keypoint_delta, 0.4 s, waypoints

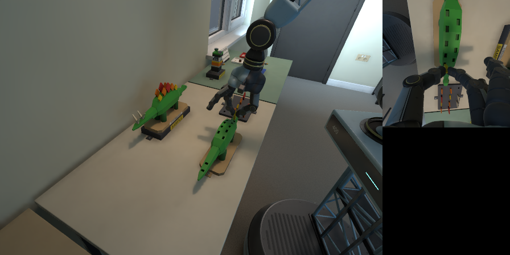R 178 409 632, -11 99 5, -88 -12 46, 0, tips 0 -12 174, 30 95 176, 0 10 177, -30 94 176. Base. Camera 569, 2 61 79, 100 -2 0

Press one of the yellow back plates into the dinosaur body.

R500509499500499502500499502t500535477i500500500m500447458r500500500
